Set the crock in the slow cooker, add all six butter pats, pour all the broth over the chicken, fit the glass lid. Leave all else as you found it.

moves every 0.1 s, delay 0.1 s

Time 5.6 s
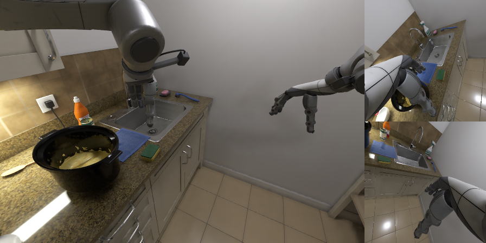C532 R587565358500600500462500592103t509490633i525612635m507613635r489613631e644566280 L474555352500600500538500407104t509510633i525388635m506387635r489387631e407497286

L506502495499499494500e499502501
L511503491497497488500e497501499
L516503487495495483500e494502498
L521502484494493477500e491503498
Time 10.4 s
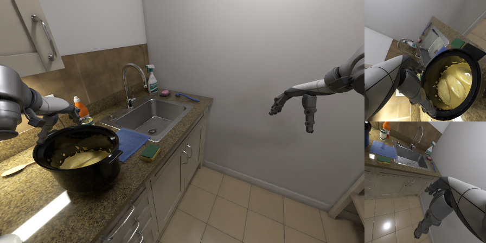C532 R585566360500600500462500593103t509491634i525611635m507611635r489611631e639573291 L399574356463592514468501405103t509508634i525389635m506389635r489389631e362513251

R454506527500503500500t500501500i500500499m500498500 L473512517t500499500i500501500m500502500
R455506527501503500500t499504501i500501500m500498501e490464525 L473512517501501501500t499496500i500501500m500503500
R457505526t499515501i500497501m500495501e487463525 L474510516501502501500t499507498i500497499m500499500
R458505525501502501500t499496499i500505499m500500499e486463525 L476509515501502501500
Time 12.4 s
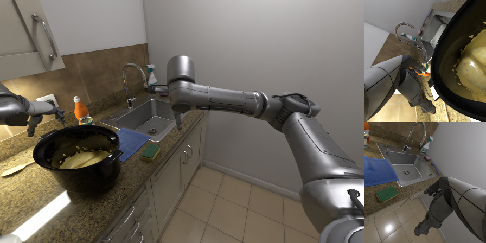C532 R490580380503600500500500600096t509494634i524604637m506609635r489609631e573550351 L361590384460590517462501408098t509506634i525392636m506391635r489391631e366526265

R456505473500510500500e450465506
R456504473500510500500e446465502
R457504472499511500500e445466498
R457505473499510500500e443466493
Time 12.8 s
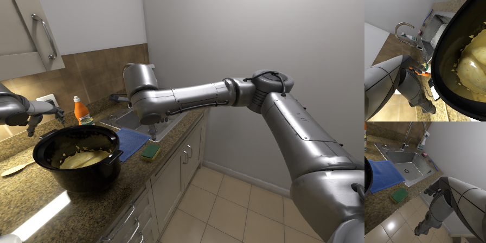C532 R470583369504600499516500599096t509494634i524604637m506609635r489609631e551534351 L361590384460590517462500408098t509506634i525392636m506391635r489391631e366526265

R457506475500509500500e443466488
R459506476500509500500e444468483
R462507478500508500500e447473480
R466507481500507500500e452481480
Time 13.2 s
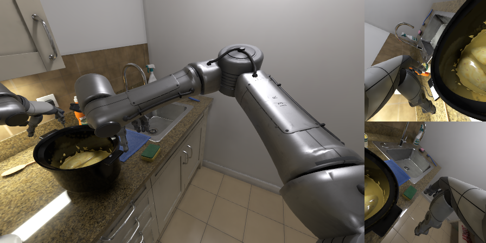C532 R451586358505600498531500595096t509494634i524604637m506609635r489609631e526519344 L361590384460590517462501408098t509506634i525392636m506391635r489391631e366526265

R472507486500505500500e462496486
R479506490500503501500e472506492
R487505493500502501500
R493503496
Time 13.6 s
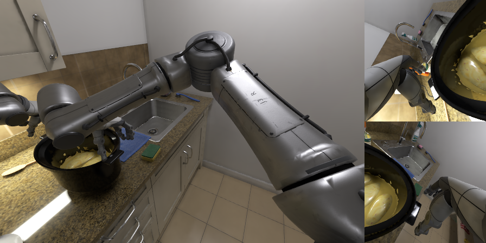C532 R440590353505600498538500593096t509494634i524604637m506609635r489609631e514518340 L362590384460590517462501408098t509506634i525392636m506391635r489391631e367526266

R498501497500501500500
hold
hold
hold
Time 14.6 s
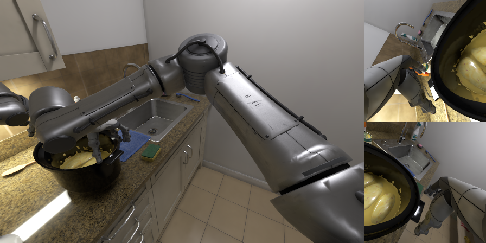C532 R438590352505600498539500592096t509494634i524604637m506609635r489609631e513519339 L362590384460590517462501408098t509506634i525392636m506391635r489391631e367526266

hold
R502508499t500502500i500507498m500498500r500499500 L499507501t500498500m500501500r500501500
R503517498t501504500i500504498m500496500r500496500 L496514502t501497500i500504500m500504500r500504500
R503519498i500502498 L495516502499501500500t500490502i500505501m500503500
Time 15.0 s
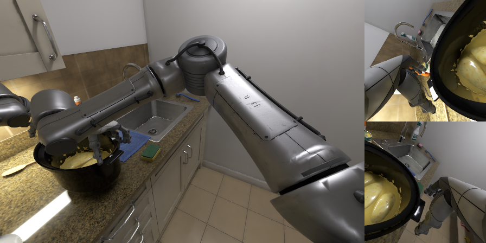C532 R438594352505600498539500592094t510496634i524607637m506607635r489608631e512521340 L361593385460590517462500408095t510504634i525393636m506392635r489392631e366528267

R502517498500500501500t500501500 L495514502t500499500i500499500m500501500r500501500
R502512498 L497512502t500501500i500499500m500501500r500501500
R502507499i501504498 L498510501t500490500i500506500m500504500
R502503499t500501500i501506498 L498507500t500501499i500499499m500501500
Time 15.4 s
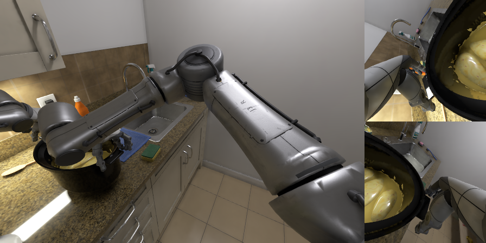C532 R439600352504600498539500592090t510497634i524603637m506605635r489605631e512524341 L358600386461590516461500408087t510499635i525396636m506395635r489395631e367532268

Rt500506501m500498500 L499504499t499503499i500498499
Rt500500501i500508498m500500501 L500502499i500498499m500499500
Rt500498500i500504498 L501500499500500501500
Rm500501500 Lt500501500
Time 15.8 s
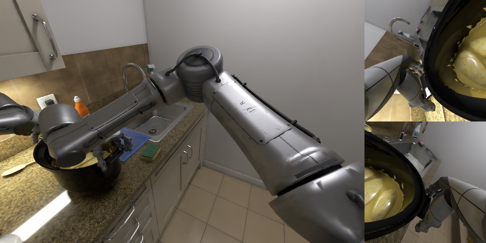C532 R439601352504600498539500592092t510498634i525608636m506605636r489605631e512525341 L358601386460590516461500408090t510502634i525395635m506395635r489395631e367533269

Rt500501499i500497499m500498499r500498500 Lt500498500i500503500m500502500r500502500
Rt501505500i500495500m500495500r500495500 Lt501494500i500506500m500505500r500506500
Rt501508500i500492500m500492500r500492500 Lt501491500i500509500m500508500r500508500
Rt502510500i500491500m500490500r500490500 Lt502490500i500510500m500510500r500510500
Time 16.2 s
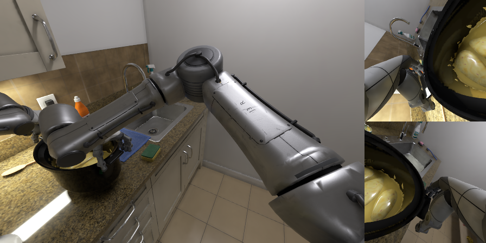C532 R439600352504600498539500592082t511502634i524602635m506600635r489600631e512525341 L358601386460590516461499408079t511496634i524401635m506401635r489401631e367533269

Rt502510500i500490500m500489500r500489500 Lt502490500i500511500m500511500r500510500
Rt502510500i500490500m500489500r500489500 Lt500500501i500502500m500511500r500510500
Rt500499500i500489500m500501500r500495500 Lt500493501i500504501m500501500r500505500
Rt500509500i500496500m500498499r500499500 Lt502475498i500512500m500504499
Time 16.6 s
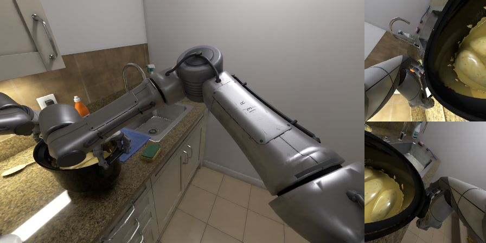C532 R439600352504600498539500592068t512508634i525592635m506593636r489587631e512525341 L358601386460590516461499408070t511494634i524407635m506409636r489412631e367533269

Rt502526498i499489500m500493499r500502500 Lt503459492i500521498m500508498
Rt504542492i499481498m500488498 Lt504456490i500523497m500512498
Rt504543490i499477497m500487498 Lt503457490i499525497m500516498
Rt504542490i499475497m500485498r500499500 Lt503458490m499517497r500502500
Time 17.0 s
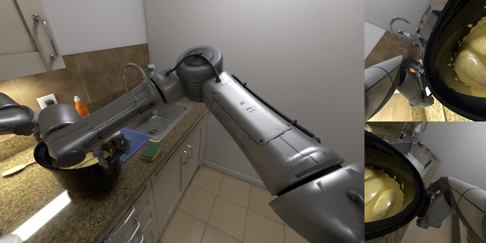C532 R439601351504600498539500592065t512512634i525593635m506594635r489589631e512525341 L357601386460590516462499408065t512489634i524409635m507407635r489412631e367533269

Rt503542490r500498500 Lt503458490
Rt503542490 Lt503458490
Rt503542490 Lt503458490
Rt503542490 Lt503458490
Rt503542490 Lt503458490
Rt503542490 Lt503458490
Rt503542490 Lt503458490i500524497
Rt503542490 Lt503458490
Rt503542490 Lt503458490
Rt503542490 Lt503458490
Rt503542490 L503498498t503458490
R501494499t503542490 L503494498t502458490
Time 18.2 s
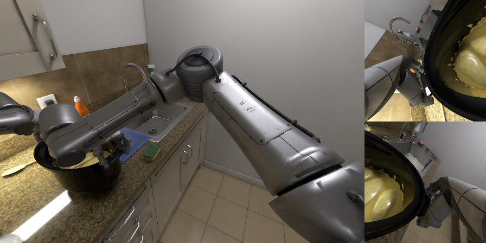C532 R439600352504600498539500592065t512512634i525593635m507594635r489587631e512525341 L357601386460590516462499408065t512489634i524409635m507407635r489414631e367533269

R501489499t503542490 L503488498t502458490
R503483498t503542490 L504482498t502458490m500516498
R505477497t503542489m500484497 L507476496t502458490
R510472493t504542489m499485497e506484497 L512469492t504457489i498525496m499515497
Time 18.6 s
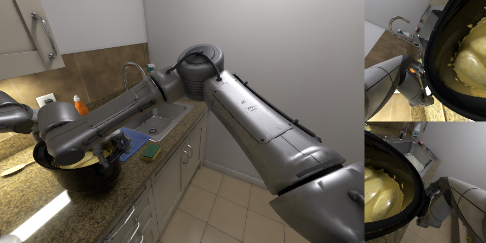C532 R440598350505600497539501592065t512512634i525593636m507594636r489587631e515522339 L358599385460591515462498407065t512489634i525409635m507407636r489414631e368530266

R514464490t504542489e508482497 L518464489t504457489m499515497e502486497
R514468491t504542489e507484497 L517469490t504458489e503489500
R510478495t504542489e503487496 L513478493t504458489e503494503
R505490498t504542489e499494497 L507490496t504458489e503500505
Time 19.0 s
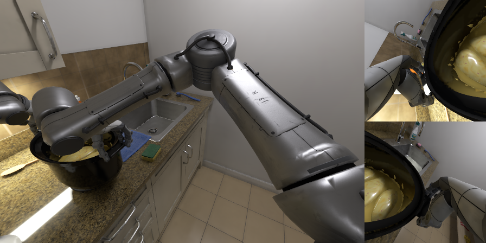C532 R444588348504600498539500592065t512512634i525593636m506594636r489587631e518515339 L363589383460590516462499408065t512489634i524409635m507407636r489414631e367525264

Rt504542489e497499498 Lt504458489e503502506
Rt504542489 L503494498t504458489
R502492498t504542489 Lt504458490
Rt504542489 Lt504458490
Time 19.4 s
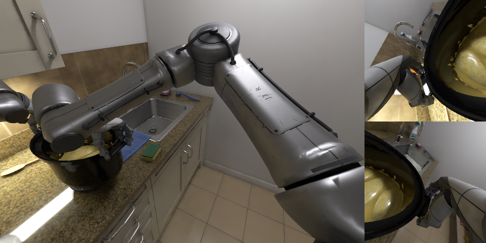C532 R444588348504600497539501592065t512512634i525593636m506594636r489587631e519513338 L363589383460590515462499408065t512489634i524409635m507407636r489414631e368524263

Rt504542489 Lt504458489
Rt504542489 Lt504458490i499525497
Rt504542489 Lt504459490
Rt504542489 L504493497t504459490
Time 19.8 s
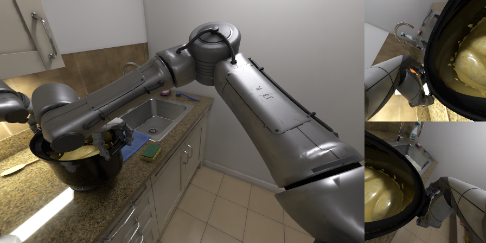C532 R444588348504600498539500592065t512512634i525593636m506594636r489587631e518513338 L363588383460590516462499408065t512489634i525409635m507407636r489414631e367525264

R506488499501497500500t504542489 L507487492501499500500t503459491i499524497
R518474502501492500500t504542489 L514473480501494500500t503459490
R528462504501489500500t504542489e534484504 L520462470501490501500t503459490e498480485
R531459505500487501500t504542489e538484503 L523459466501489501500t503459490e499478484
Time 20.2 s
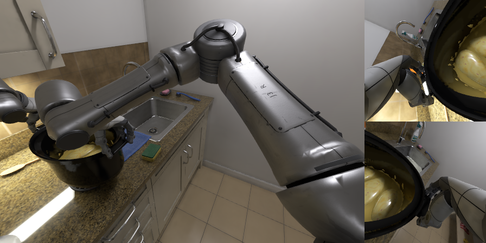C532 R449583349505600498532500595065t512512634i525593636m506594636r489587631e529509338 L366584378459590513469500405065t512489634i525409635m507407636r489414631e367519258

R528462508500485501500t504542489e538487502 L521462465500488500500t504458490i498525496e500480486
R523466513500484500500t504542489e536491502 L518466466499486500500t504459490e502482488
R519467515500484500500t504542489e535494501 L516468467500485500500t504459490e503482489
R518468516500484500500t504542489e535496500 L518469467500485500500t504459490e505481489
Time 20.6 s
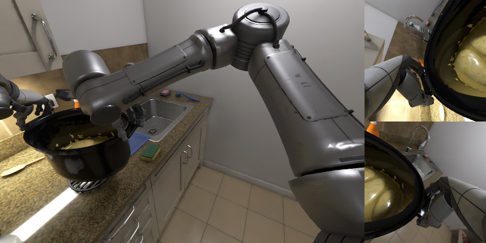C532 R459570355505600499510500599065t512512634i525593636m506594636r489587631e545505340 L371571364457590504490500400065t512489634i524409635m507407636r489414631e364511251

R518467515501484500500t504542489e534497499 L520467466500485500500t504458490e506481491
R518465514501484501500t504542489e532498498 L523466464500485500500t504458490e508481492
R516466513500484501500t504542489e528499497 L525466464500485500500t504459490e509480494
R514468512500484500500t504542489e523500497 L525468466500486501500t503459491i499525497e511481497
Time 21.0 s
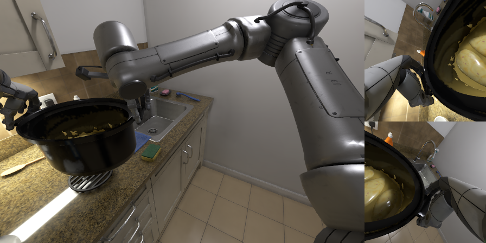C532 R466559362505600501486500599065t512512634i525593636m506594636r489587631e560503339 L378560350458591494515500401065t512489634i524409635m507407636r489414631e367503244

R511471511500486500500t504542489e519500498 L522471471500487501500t503459491e511482499
R508475510500489500500t504542489e513501498 L519475476499490500500t504458490e511485501
R506480507500491500500t504542489e509501499 L516479481499492500500t504458490e509488502
R504484503500494501500t504542489e505500499 L512483486500495501500t504458489e507492503
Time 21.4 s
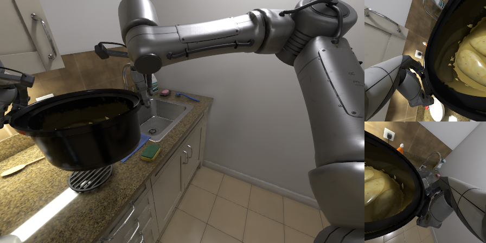C532 R469550368505600502467500594065t512512634i525593636m507594636r489587631e567503338 L386551339460591485534500406065t512489634i525408635m507407636r489414631e370496243

R503487500501496501500t504542489e502500500 L508487490500498501500t504458489e505495503
R502490498t504542489e499500501 Lt504458489e503498503
Rt504542489e497500501 Lt504458489
R501492497500500500500t504542489 L503493497t504458489
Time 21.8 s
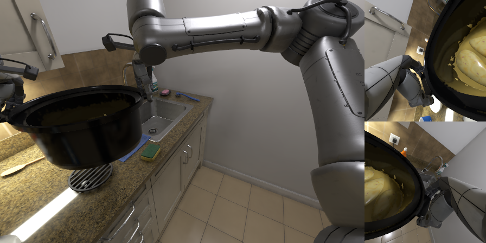C532 R470548370505600502462500592065t512512634i525593636m506594636r489587631e568503337 L388549336461590483538500408065t512489634i525408635m507407636r489414631e371495243

Rt504542489 Lt504458489i499526496
R502492497t504542489 Lt504458489
Rt504542489 Lt504458489
Rt504542489 Lt504458490
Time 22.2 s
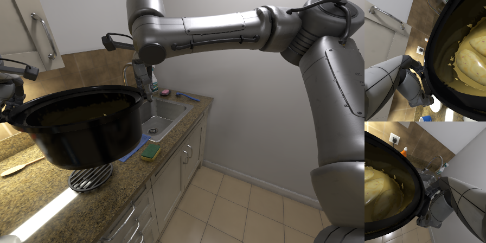C532 R470548370505600502462500593065t512512634i525593636m506594636r489587631e569503337 L388549336461590483538499408065t512488634i525408635m507406636r489414631e371495242

Rt504542489 Lt504458490 B498503503
Rt504542489 Lt504458490 B495509510
Rt504542489 Lt504459490 B490517518
Rt504542489 Lt503459490i498525496 B485524526
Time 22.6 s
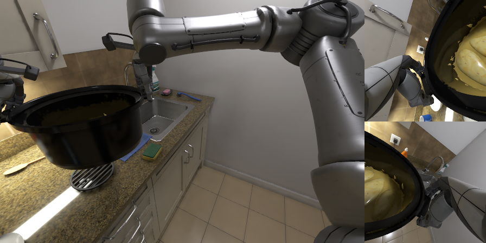C532 R470548369504600501462500593065t512512634i525593636m506594636r489587631e565503335 L388549336460590483539499408065t512488634i525408635m508406636r489414631e369494239

Rt504542489 L496493491t503459490 B480531533
R496491491t504542489 Lt503459490 B476538540
Rt504542489 Lt503459490 B473543546
Rt504542489 Lt503459491i499525497 B469547552
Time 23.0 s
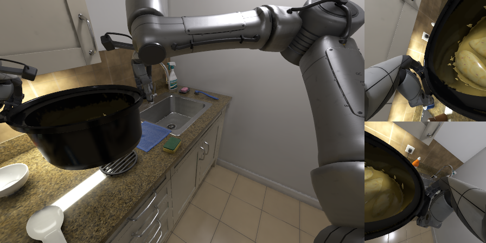C532 R470548369505600502462500593065t512512634i525593636m506594636r489587631e564503335 L388549335461590483538500408065t512489634i524408635m507406636r489414631e368495236

Rt504542489 Lt503459491 B466551556
Rt504542489 Lt503459491 B465554559
Rt504542489 Lt503459490 B464555561
Rt504542489 Lt504459490 B462556563
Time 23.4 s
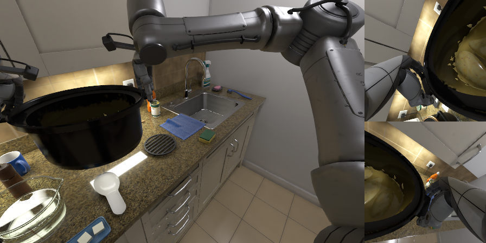C532 R470548369505600502462500593065t512512634i525593636m506594636r489587631e563503335 L388549335461590483538499408065t512489634i525408635m507406636r489414631e368494235

Rt504542489 Lt504458490 B462557563
Rt504542489 Lt504458489i499526496 B463556561
Rt504542489 Lt504458489 B464554559
Rt504542489 Lt504458489 B466551556
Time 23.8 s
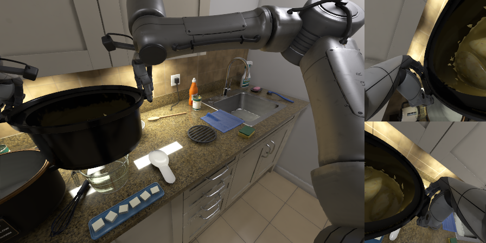C532 R470548369505600502462500593065t512512634i525593636m506594636r489587631e565503336 L388549335461591483538499408065t512489634i525408635m507406636r489414631e370495237

Rt504542489 Lt504458489 B469548552
Rt504542489 Lt504458489 B472543547
Rt504542489 Lt504458490 B476537541
Rt504542489 Lt504458490 B481531534
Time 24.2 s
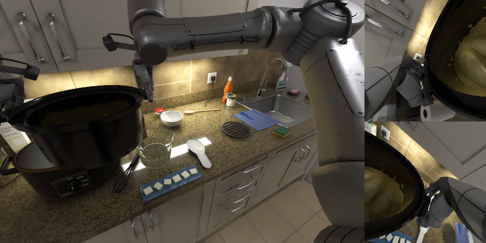C532 R471548370505600502462500593065t512512634i525593636m507594636r489587631e567503337 L389549336461591483538499408065t512488634i525408635m507406636r489414631e371495240

Rt504542489 Lt504459490 B485525526
Rt504542489 Lt504459490 B489518519
Rt504542489 Lt504459490 B494510511
Rt504542489 Lt504459490
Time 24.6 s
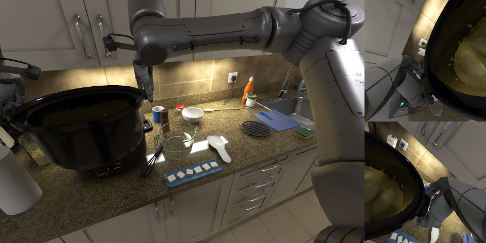C532 R471548370505600502462500593065t512512634i525593636m507594636r489587631e570504338 L389549336461591483538499408065t512489634i525408635m507407636r489414631e373495244

Rt504542489 Lt504459490i499525496
Rt504542489 Lt504459490
Rt504542489 Lt504459491i498525497
Rt504542489 Lt503460491
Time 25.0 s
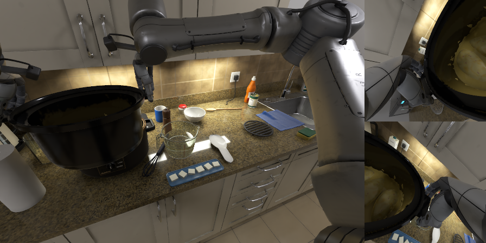C532 R470548370505600501462500593065t512512634i525593636m507594636r489587631e568503337 L388549336461590483538499408065t512488634i525408635m507406636r489414631e371495242

Rt504542489 Lt503460491i499525497m499515498
Rt504542489 Lt503459490
Rt504542489 Lt504459490
Rt504542489 Lt504458489m499515497
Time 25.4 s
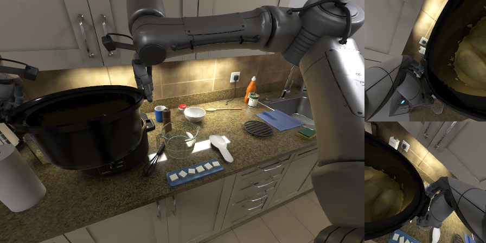C532 R470548370505600502462500593065t512512634i525593636m507594636r489587631e569503338 L388549336461590483538499408065t512488634i525408635m507406636r489414631e372495243

Rt504542489 Lt504458489i498526496
Rt504542489 Lt504458489
Rt504542489 Lt504458489
Rt504542489 L502492497t504458489
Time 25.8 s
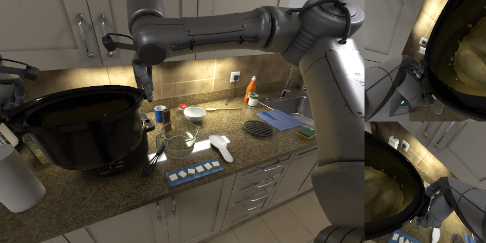C532 R470548370505600502462500593065t512512634i525593636m507594636r489587631e568503337 L388549336461590483538499408065t512488634i524408635m507406636r489414631e371495242

R498492509t504542489 L498493510t504458490
R493493526t504542489 L494494526t504459490
R490496536t504542489 L491496536t504459490
R490497537t504542489 L491497538t503459490
